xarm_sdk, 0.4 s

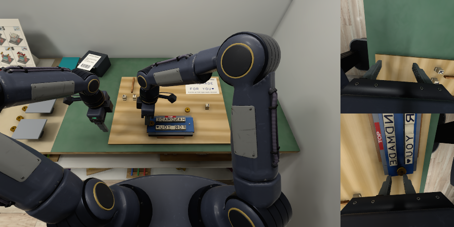R 406 98 878, -13 14 -98, -99 -2 13, 30. L 390 260 900, 0 0 -100, 100 0 0, 82. Base. Head 0 58. Camera 41 1 1496, 54 0 -84, 0 -100 0
right.set_servo_cartesian([406.4, 97.8, 878.2, 172.5, 8.3, -90.0])
right.set_gripper_position(234)
left.set_servo_cartesian([390.5, 259.8, 899.6, -180.0, 0.2, 90.1])
left.set_gripper_position(635)
base.move(0.0, 0.0, 0.0)
head.move(0.0, 57.5)

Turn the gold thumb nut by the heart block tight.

right.set_servo_cartesian([415.9, 84.0, 873.1, 173.0, 8.4, -90.1])
right.set_gripper_position(227)
left.set_servo_cartesian([390.8, 260.0, 899.4, -179.9, 0.2, 90.1])
base.move(0.0, 0.1, 0.0)
